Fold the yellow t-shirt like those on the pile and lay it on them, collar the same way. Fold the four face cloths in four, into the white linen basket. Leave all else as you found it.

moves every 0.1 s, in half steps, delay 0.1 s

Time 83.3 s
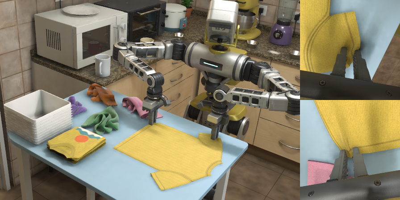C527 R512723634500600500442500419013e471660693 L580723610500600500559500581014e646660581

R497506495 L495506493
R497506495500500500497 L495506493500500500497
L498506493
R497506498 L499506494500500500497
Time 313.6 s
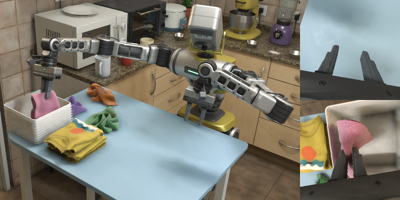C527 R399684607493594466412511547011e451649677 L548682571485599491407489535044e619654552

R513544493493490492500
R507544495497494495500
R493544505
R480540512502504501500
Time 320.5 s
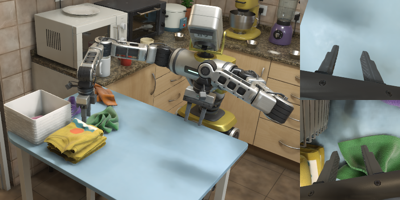C527 R438715623500600502518498598044e448655694 L548682571485599491407489535044e619653552

R498522499
R498520499
R498520499498502499500
R498518499
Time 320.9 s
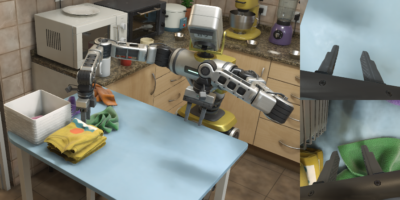C527 R438719623500600502518498598044e448656693 L548682571485599491407489535044e619653552

R497512500
hold
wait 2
R500502500
R500504500
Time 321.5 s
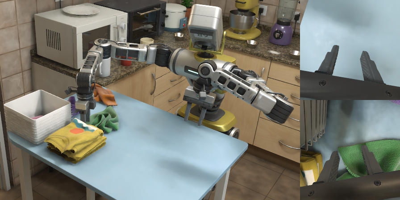C527 R437722623501600501519499598044e448657693 L548682571485599491407489535044e619653552

R500508500
R500508500
R500508500500500500497
R500508500
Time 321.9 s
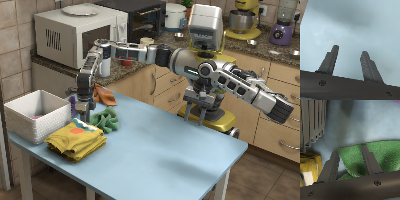C527 R437723623501600501519499598044e448658693 L548682571485599491407489535044e619653552

hold
hold
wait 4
R502508501500500500496
R500506503
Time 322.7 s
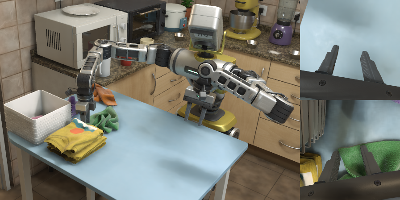C527 R437723623500600501519499598041e448658693 L548682571485599491407489535044e619653552

R502506504500500500495
R501508506
R501506506500500500497
R502506507
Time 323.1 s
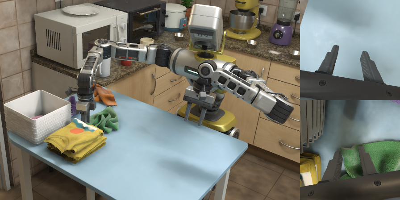C527 R437723624500600501519499598030e448658694 L548682571485599491407489535044e619653552

R502508507501500498496
R502506507
R502508507501500498496
R501508508
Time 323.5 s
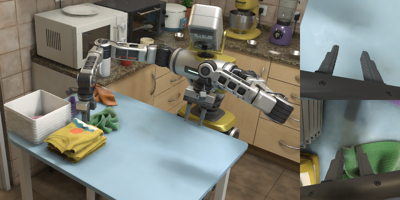C527 R438723625500600501519499598022e448658694 L548682571485599491407489535044e619653552

R501506506500500500497
R501506508
R501508508500500500495
hold
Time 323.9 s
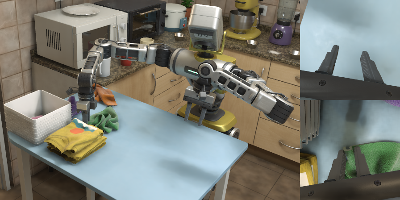C527 R438723625500600501519499598018e448658696 L548682571485599491407489535044e619653552

R501508506501500498497
R502508507
R501508508501500498496
R501510508
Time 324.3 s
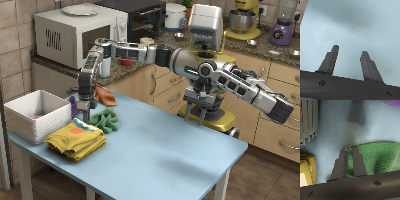C527 R438723626501600501519499598010e448658696 L548682571485599491407489535044e619653552

hold
R501508506
hold
R502510504
hold
hold
hold
hold
R502508504
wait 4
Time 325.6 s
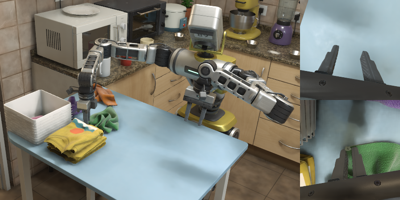C527 R438723627501600501519499598010e448658697 L548682571485599491407489535044e619653552

R500510503
hold
hold
hold
R502508504
hold
hold
hold
R500510503
hold
hold
R500508503
hold
hold
hold
R500510503
hold
R500508503
hold
hold
hold
hold
R500510503
hold
R500508503
hold
hold
hold
hold
R500510503
hold
R500508503
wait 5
R500510503502500501495
hold
R500508503
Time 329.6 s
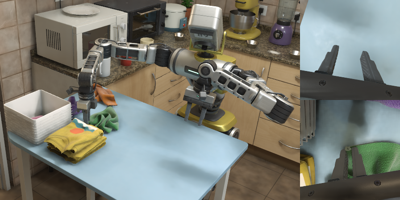C527 R438723627500600501519499598008e448658697 L548682571485599491407489535044e619653552

hold
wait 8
R503492505 L496500499498502503495
R507472508498500499500 L494502498496504505500
R511446506 L491502498497506507500
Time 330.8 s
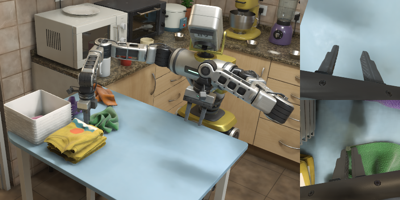C527 R438723627500600502519498598008e448658697 L548682571485599491407489535044e619653552

R515430504497496500500 L490500500497510507487
R519424502497488500500 L488500498494512511500
R523424503498482499500 L485502496493512512500
R527426501500476500500 L484504497493514512500
